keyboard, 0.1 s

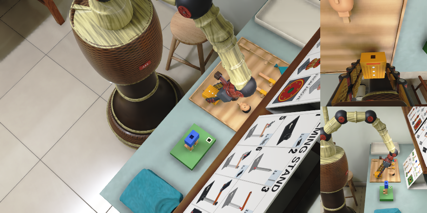R 62 1473 712, -38 86 32, -64 0 -77, 57. Base. Camera 1541, -11 91 41, 99 12 0

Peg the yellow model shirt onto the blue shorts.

> a1 r23 s2 k1 l1 x10
